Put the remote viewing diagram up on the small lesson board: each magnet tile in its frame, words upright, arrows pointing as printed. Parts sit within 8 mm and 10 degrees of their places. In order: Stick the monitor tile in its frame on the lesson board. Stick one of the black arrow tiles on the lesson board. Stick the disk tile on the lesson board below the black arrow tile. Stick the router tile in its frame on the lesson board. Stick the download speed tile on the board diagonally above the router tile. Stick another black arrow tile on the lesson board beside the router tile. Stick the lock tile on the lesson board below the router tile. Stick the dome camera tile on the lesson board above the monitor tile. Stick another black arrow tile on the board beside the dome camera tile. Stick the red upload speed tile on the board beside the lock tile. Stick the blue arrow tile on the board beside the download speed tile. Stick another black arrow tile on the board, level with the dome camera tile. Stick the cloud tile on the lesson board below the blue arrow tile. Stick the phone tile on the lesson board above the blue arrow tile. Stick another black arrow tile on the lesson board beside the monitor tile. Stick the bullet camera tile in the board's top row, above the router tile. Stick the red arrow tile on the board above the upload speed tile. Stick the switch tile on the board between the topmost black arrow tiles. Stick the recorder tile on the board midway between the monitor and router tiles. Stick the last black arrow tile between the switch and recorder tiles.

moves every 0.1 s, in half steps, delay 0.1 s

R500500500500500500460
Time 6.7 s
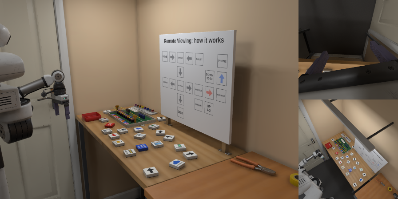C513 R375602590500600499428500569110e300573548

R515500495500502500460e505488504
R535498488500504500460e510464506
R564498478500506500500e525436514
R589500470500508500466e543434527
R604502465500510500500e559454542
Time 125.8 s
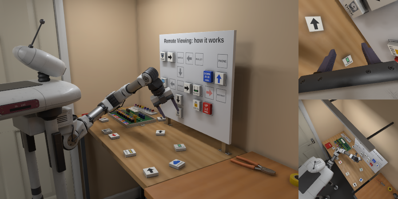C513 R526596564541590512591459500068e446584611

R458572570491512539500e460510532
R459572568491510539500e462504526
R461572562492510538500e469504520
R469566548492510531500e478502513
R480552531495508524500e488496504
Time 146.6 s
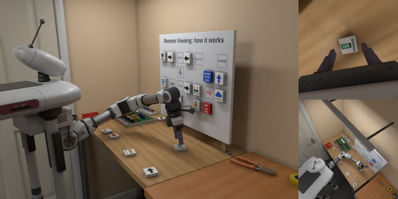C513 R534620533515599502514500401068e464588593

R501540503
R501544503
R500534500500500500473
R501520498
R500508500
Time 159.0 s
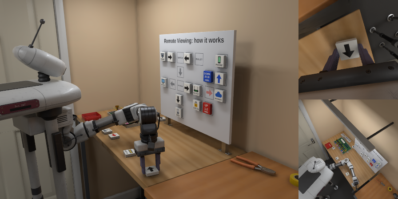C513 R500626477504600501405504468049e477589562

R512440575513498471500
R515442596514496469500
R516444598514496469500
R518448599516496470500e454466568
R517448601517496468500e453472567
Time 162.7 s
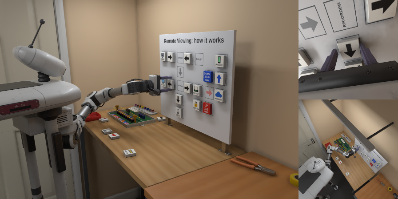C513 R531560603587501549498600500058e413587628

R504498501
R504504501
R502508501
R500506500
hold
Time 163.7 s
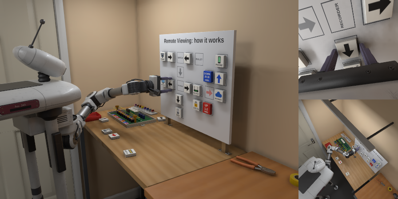C513 R530562602587505549495600498058e413587628

R425532482481500531500
R417544487481500533500
R414548490481500533500
R414550495481500533500
R414550495481500533500
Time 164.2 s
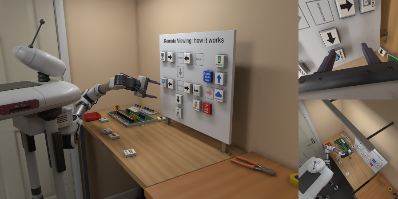C513 R509571598582536545469593482068e402584629

R414552495480498535500
R413552497480498535500
R415550497479498533500e467520507
R415550497479500533500e452508501
R413552497480500535500e436494495
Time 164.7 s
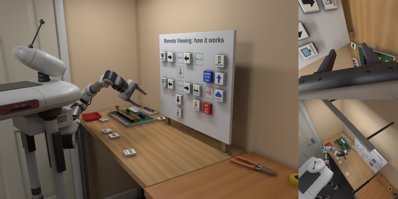C513 R489582597568563538446578468068e391587631

R412550496480498535500e426484486
R413552497480498535500e428488485
R415552497481498533500e437498486
R415552497481500533500e433494480
R415552497481500533500e433496479
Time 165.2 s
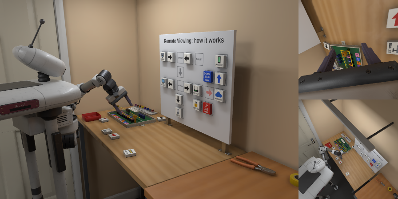C513 R464597596542587524425549456068e373585628

R418552496480498535500e431488473
R420556497480498535500e442498478
R420558497481498533500e444498474
R426560497481498531500e448498474
R444554496485500528500e468498483
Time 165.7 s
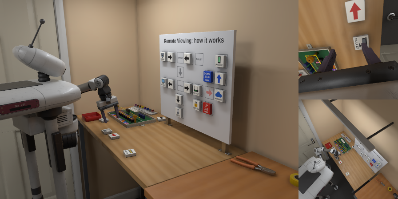C513 R442612596514599507415516449068e356585622

R465544497487500523500
R483524500
R496508500498500506500
hold
R502500501500500500500
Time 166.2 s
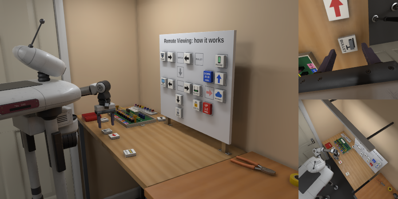C513 R435619595500600500414500448068e352585620

R500504500
R500520500
R502538501
R502542501500502500500
R500532500500502500473
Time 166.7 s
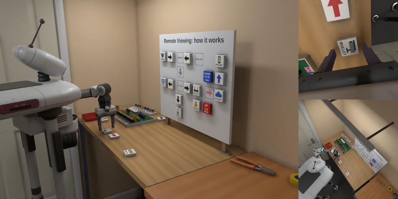C513 R436625595500600500414500449068e352587621

R500518500
R499508502
R500502500
hold
hold
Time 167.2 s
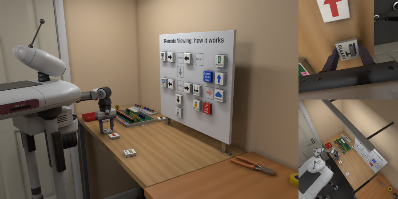C513 R436628595500600500414500449050e351590622

hold
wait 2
R500484500495492496490
R503468497488484491500
R520454488481478488500
R536450478477476487500
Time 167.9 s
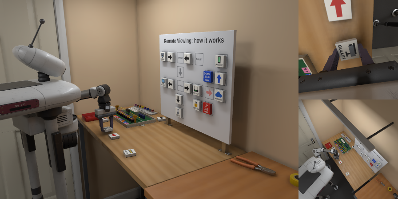C513 R436625595503600496417501444049e350590621

R548448471475474486500
R551448468476472484500
R553450467476472484500e515478499
R553452469476472484500
R553452469475472486500
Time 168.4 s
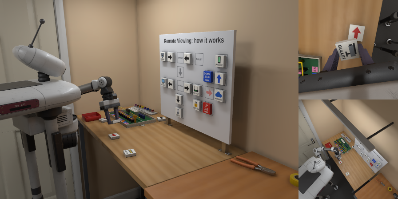C513 R449610587520595476434495425049e354585621

R554452471473472485500
R554452471474472484500
R554452471476472484500
R554452471476472484500
R556452472476472484500
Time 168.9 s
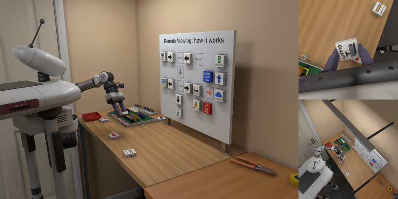C513 R463597579540584464455484412049e358581622

R555452474476472484500
R555450474476472484500e513490501
R555450474476472484500e519498507
R555452474476472484500e518492503
R555452474476472484500e522492504
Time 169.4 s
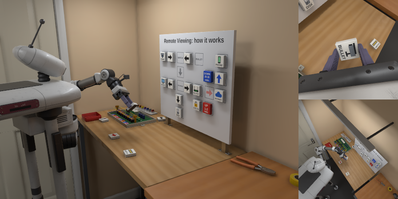C513 R478585572561569460475469408049e362578621

R555452474474472484500e529498509
R554452476474472484500e534500513
R554452478476472484500e535494509
R554452478476472484500e535486503
R555452478476470484500e534478496
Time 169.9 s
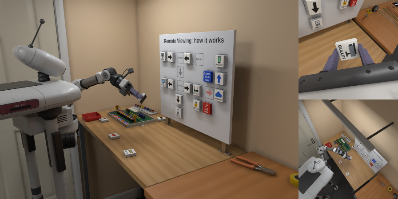C513 R492572566578551464493451413049e370576623

R555452478476470484500e533470491
R554452478474472484500e535466488
R553452480473472485500e536460484
R555452480475472486500e540458479
R555452480476472484500e550462481
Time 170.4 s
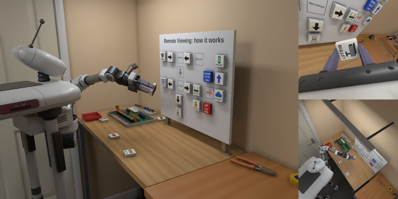C513 R506561561591534476505434425049e380568621

R554454482474470484500e563474488
R551454483474470484500e576482491
R553452484476470484500e589490491
R553452484476472484500e599496489
R553454484474472484500e605502483
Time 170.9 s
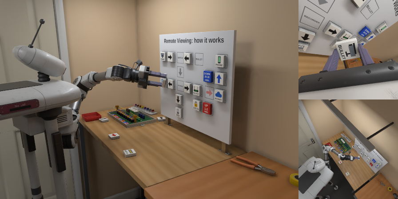C513 R521547555598517497513417446049e398561617

R553454486474470484500e608504475
R553454486473470485500e611506468
R551456485475472486500e609508461
R551458485476472484500e607512451
R554458489476472484500e605516444
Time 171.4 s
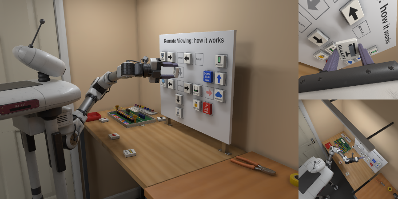C513 R536535551598506520512406470049e426562610

R553458490476472484500e602518434
R554462493476472484500e598520429
R554466493476472484500e590522423
R548474499479476488500e572522431
R536484505485482490500e552522447
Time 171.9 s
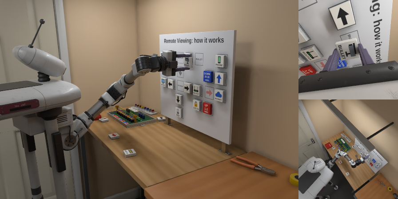C513 R549526549591501542505400491049e453567592

R531492514491490495500e530516471
R530498516
R519498512
hold
hold
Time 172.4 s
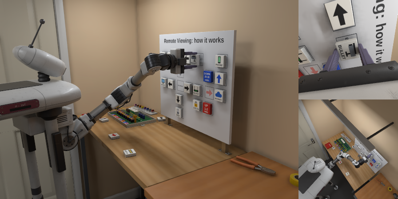C513 R557524551587500549501400499049e460571584

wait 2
R505496504500500500510
R509492505500500500509
R514494508
R514496508
R512500507
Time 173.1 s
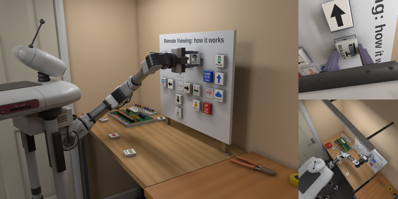C513 R559523552587501549501400499055e461570584

R507500503
R506500502
R506500502
R504504501
R502508501
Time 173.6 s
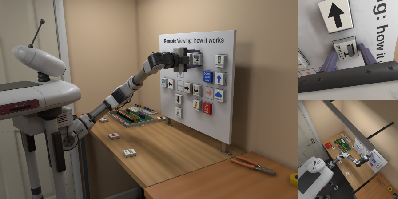C513 R561523554587500549501400499058e461571583

hold
hold
hold
R486502492505500508510
R472506485511500517500
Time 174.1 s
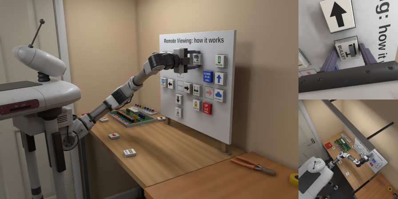C513 R561524554587500549501400499058e461571584

R454512485517500524500
R447522493521502529500
R446530501521504534500
R451534505521504534500
R455536506521506534500
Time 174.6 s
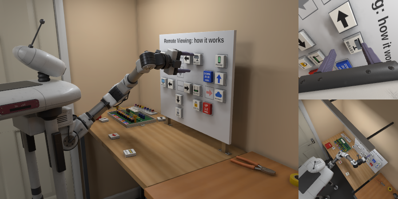C513 R551527551587510549520403486068e456567587

R456536509521506534500
R455538511521508534500
R456538509520510531500
R455538511520510531500
R455536511519510533500
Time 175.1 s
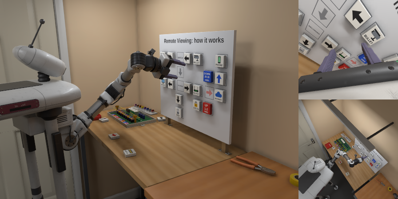C513 R538538554584528547547420463068e450566594

R456536509519512533500
R456538509520512531500
R455538511520514531500
R457536511518516532500
R457536511518516532500
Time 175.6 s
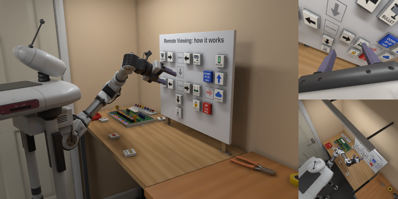C513 R527547556579541545561442446068e444566601

R455538511518516531500
R455538511518518531500
R457538511516520530500
R457538511516520530500
R455538511514520529500e464496522
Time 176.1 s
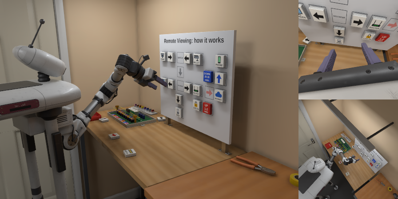C513 R514557559572557540563473427068e439568607

R456538509514522529500e462496522
R455536511514524529500e471504521
R457538511514524529500e464500521
R457538511513524528500e460498521
R456538509513524528500e462500520
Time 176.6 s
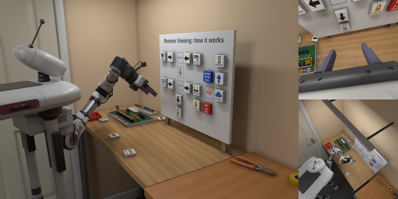C513 R502567562563569535549500413068e430569613

R457538511511526528500e459498518
R457538511511526528500e462506520
R455538511509528527500e473516520
R458540509509528527500e465510519
R457538511509528527500e461506517
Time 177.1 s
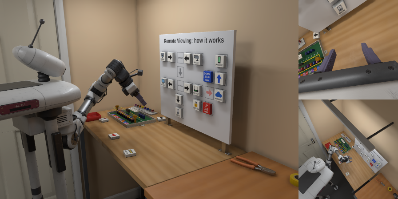C513 R491578565552580529525519405068e420570618

R455536511508530524500e465512519
R455538511506530524500e459510516
R457538511506530524500e466514517
R458538509506532524500e465514514
R458538509504532523500e460512515
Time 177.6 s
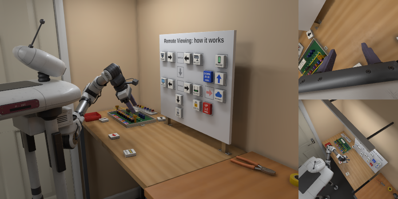C513 R480587568541588523496527404068e410573623

R455540511504532523500e454510512
R457538511502532522500e455510511
R458540509502532522500e467520513
R458538509500534522500e466518510
R460540510498534521500e462518511
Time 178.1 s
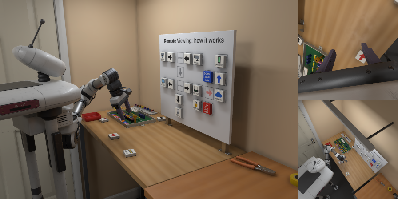C513 R468598570527595515459526412068e400577627

R459540512498534521500e455512506
R460540510498534521500e461516506
R460540510497534518500e455514504
R460540510495534518500e461520506
R460542508495534518500e460514504
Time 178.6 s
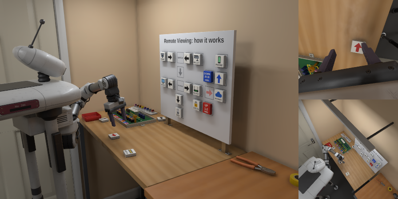C513 R458607573515599508433516428068e389581629

R465544508494534517500e467518502
R474538505494530515500e474510501
R486530503496524511500e479500498
R493516502498512506500e489494496
R497504501499504502500e494496498
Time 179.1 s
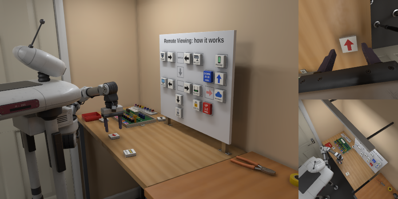C513 R449618575502600501413502451068e381584629

R500500500
hold
R500504500
R501520503
R503538503500502500500
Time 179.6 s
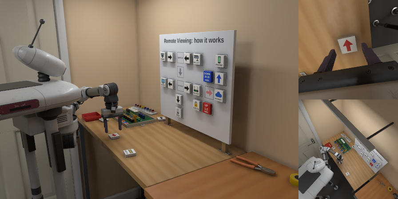C513 R448619575500600500411500454068e380584629

R501540503
R500532500
R500518500
hold
hold
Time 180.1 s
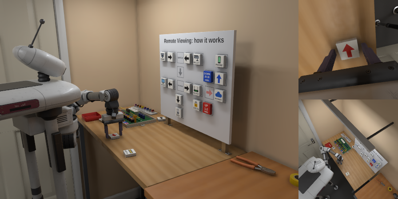C513 R449628575500600500411500455068e380588630

R500500500500500500473
hold
R500502500
hold
hold
hold
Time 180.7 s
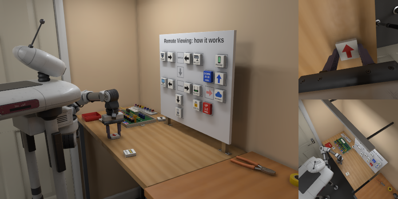C513 R449628575500600500411500455050e380588630

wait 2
R503480497505500493500
R514460492508500486500
R541444482513500477500
R569440471515500472500
R586442465516500470500
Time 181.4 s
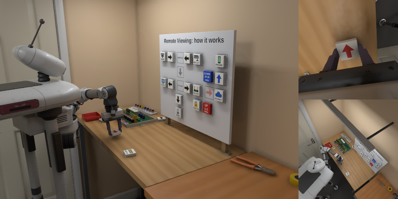C513 R453621574510599505411511455049e381583629

R591446464516500470500e574450479
R592448462517500468500e590470483
R592448462517500468500e600486485
R592448462517500468500e604492480
R592448462517500468500e596486473
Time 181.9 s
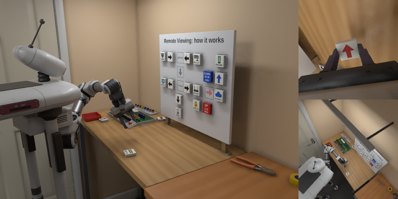C513 R476607564536591520419541459049e403572624

R592448462517500468500e590484466
R592450462517500468500e582482461
R592450462517500468500e579488457
R592450462517500468500e579494456
R591450464517500468500e582506454
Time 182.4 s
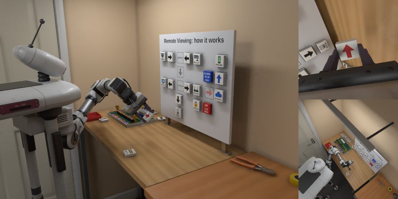C513 R500593554559573533435568467049e427568614

R593450465517500468500e573500451
R593452465519498469500e569504449
R593450465519500469500e571514450
R593452465516500470500e564516450
R592452467516500470500e556510449
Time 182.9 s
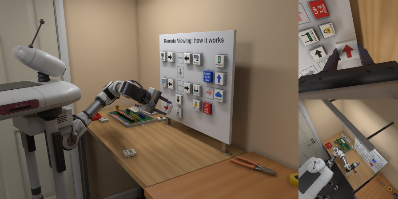C513 R525580544577548543457588479049e446569601

R592452467519500469500e555518451
R595454470519500469500e554522450
R596456473519500469500e541512449
R594458478518500470500
R579466490515500473500
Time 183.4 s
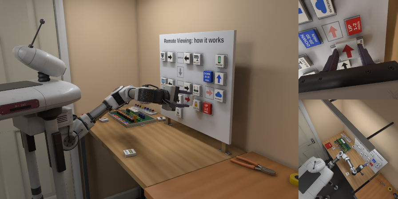C513 R549567535586519548483598492049e460572586

R564478501512500479500
R547490512
R537498516503502497500
R520500514
hold
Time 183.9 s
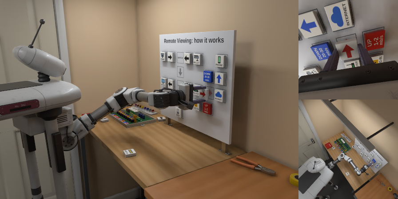C513 R565562534587502549498600501049e464573580

hold
hold
hold
R506496502500498500510
R509490504499496497509
R512492507
